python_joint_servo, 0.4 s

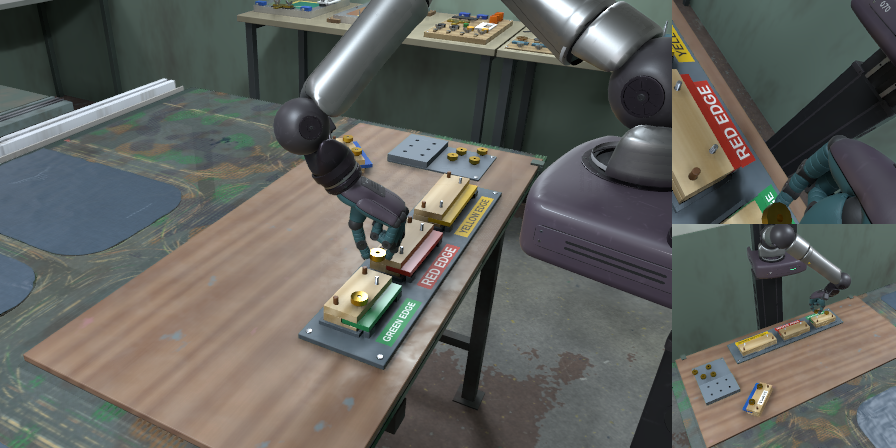R joints 6 65 51 101 -44 81 -151, 359 147 96, 0 0 -100, -79 -62 0, 9, tips 16 29 124, 15 63 125, 7 45 63, -10 42 56, -22 42 51. Torso joints 779. Base. Camera -96 808 602, 55 -67 -50, -77 -64 1
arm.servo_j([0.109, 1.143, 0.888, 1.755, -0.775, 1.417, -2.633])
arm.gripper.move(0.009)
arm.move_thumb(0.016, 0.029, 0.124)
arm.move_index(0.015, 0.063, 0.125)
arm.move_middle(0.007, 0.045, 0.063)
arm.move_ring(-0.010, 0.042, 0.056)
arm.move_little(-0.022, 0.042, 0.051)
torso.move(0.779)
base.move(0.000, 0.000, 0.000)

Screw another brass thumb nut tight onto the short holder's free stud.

arm.servo_j([0.085, 1.150, 0.894, 1.748, -0.768, 1.415, -2.621])
arm.gripper.move(0.000)
arm.move_thumb(0.017, 0.046, 0.119)
arm.move_index(0.018, 0.046, 0.119)
arm.move_ring(-0.011, 0.042, 0.056)
